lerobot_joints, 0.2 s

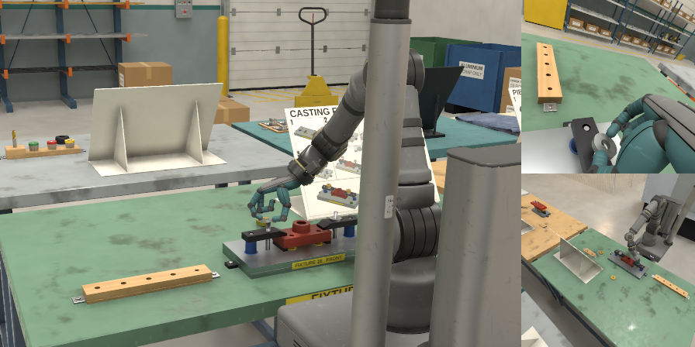R joints 5 11 -3 120 57 55 -83, 415 86 87, -25 29 -92, 71 70 2, 12, tips 15 22 90, 14 55 92, 5 38 54. Torso joints 524. Base. Camera -764 694 578, 86 -43 -28, -44 -90 2
{"j1.pos": 5.4, "j2.pos": 11.3, "j3.pos": -3.4, "j4.pos": 120.3, "j5.pos": 56.5, "j6.pos": 55.3, "j7.pos": -82.7, "grip.pos": 14, "thumb_x.pos": 14.6, "thumb_y.pos": 22.3, "thumb_z.pos": 90.4, "index_x.pos": 14.3, "index_y.pos": 55.4, "index_z.pos": 92.1, "middle_x.pos": 5.1, "middle_y.pos": 37.7, "middle_z.pos": 54.3, "t1.pos": 523.7, "forward.pos": 0.0, "left.pos": 0.0, "turn_left.pos": 0.0}

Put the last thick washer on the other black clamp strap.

{"j1.pos": 5.3, "j2.pos": 10.9, "j3.pos": -3.4, "j4.pos": 120.3, "j5.pos": 56.3, "j6.pos": 55.6, "j7.pos": -82.3, "grip.pos": 0, "thumb_x.pos": 14.5, "thumb_y.pos": 25.9, "thumb_z.pos": 89.6, "index_x.pos": 15.0, "index_y.pos": 50.6, "index_z.pos": 90.0, "middle_x.pos": 5.1, "middle_y.pos": 37.7, "middle_z.pos": 54.2, "t1.pos": 523.8, "forward.pos": 0.0, "left.pos": 0.2, "turn_left.pos": 0.0}
